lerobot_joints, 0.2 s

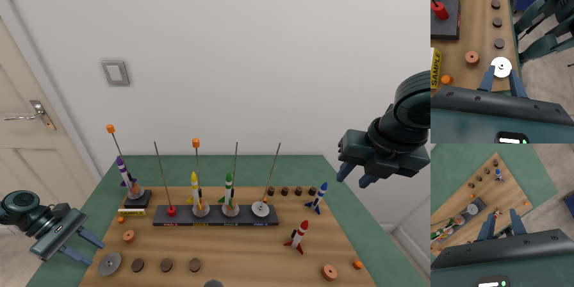R joints 135 70 -122 127 93 -87 -102, 388 -310 289, 23 -10 -97, -43 -91 0, 33. L joints 72 79 -105 95 133 -66 69, 333 323 70, -18 -68 -71, -97 26 0, 31. Torso joints 412. Base. Head 0 35. Camera 117 -1 577, 82 -1 -57, -1 -100 0
{"right_j1.pos": 134.6, "right_j2.pos": 70.3, "right_j3.pos": -122.0, "right_j4.pos": 127.0, "right_j5.pos": 93.3, "right_j6.pos": -87.1, "right_j7.pos": -101.8, "right_grip.pos": 30, "left_j1.pos": 72.3, "left_j2.pos": 78.6, "left_j3.pos": -104.9, "left_j4.pos": 95.2, "left_j5.pos": 133.4, "left_j6.pos": -65.6, "left_j7.pos": 68.9, "left_grip.pos": 29, "t1.pos": 411.6, "forward.pos": 0.0, "left.pos": 0.0, "turn_left.pos": 0.0, "pan.pos": -0.5, "tilt.pos": 35.0}

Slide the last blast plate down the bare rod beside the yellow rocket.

{"right_j1.pos": 133.8, "right_j2.pos": 79.0, "right_j3.pos": -123.6, "right_j4.pos": 126.7, "right_j5.pos": 87.4, "right_j6.pos": -90.6, "right_j7.pos": -101.4, "right_grip.pos": 30, "left_j1.pos": 72.3, "left_j2.pos": 78.6, "left_j3.pos": -104.9, "left_j4.pos": 95.2, "left_j5.pos": 133.4, "left_j6.pos": -65.6, "left_j7.pos": 68.9, "left_grip.pos": 29, "t1.pos": 411.6, "forward.pos": -0.2, "left.pos": 0.1, "turn_left.pos": 0.0, "pan.pos": -0.5, "tilt.pos": 35.0}
